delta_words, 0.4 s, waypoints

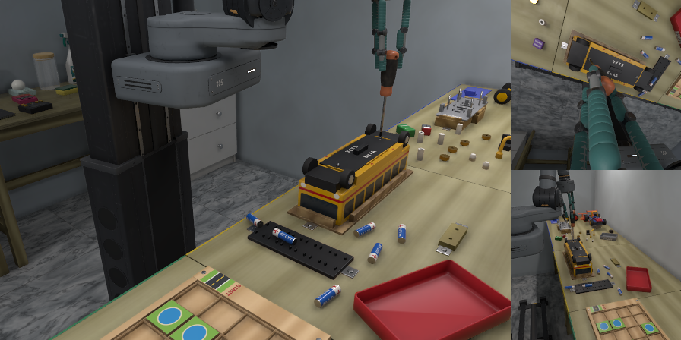R 294 181 951, 7 99 -11, 43 -13 -89, 37. Base. Camera 461, 0 42 91, 100 0 0

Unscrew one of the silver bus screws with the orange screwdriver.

R left 4 down 4 near 8 ccw 52 tipleft 1 close 37 B500500500
